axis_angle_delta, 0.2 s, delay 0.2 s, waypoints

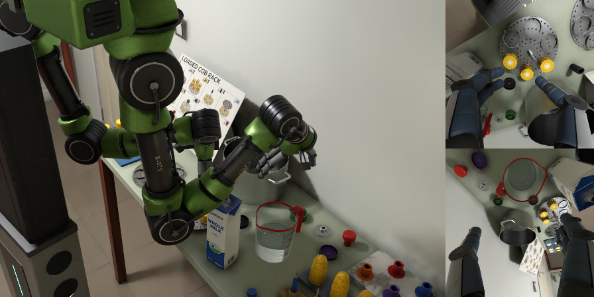R 445 -323 1167, 18 30 -94, -86 50 -1, 126, tips 0 -75 145, 12 74 147, -12 74 147. L 382 -77 1028, 0 0 -100, 65 76 0, 51, tips 0 35 145, 12 -34 146, -12 -34 147. Base. Camera -398 -859 1902, 61 55 -57, 69 -72 3

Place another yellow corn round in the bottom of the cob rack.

right position: 0.0 0.1 0.0; rotation: -0.12 -0.86 -0.49 0.7; thumb: 0.0 -0.1 0.0; index: 0.0 0.0 0.0; middle: 0.0 0.0 0.0
left position: 4.3 10.6 -1.2; rotation: 0.03 -0.01 1.00 16.5; gripper: 5.3; thumb: 0.0 0.1 0.0; index: 0.0 -0.1 0.0; middle: 0.0 -0.1 0.0
base: 0.0 0.0 0.0
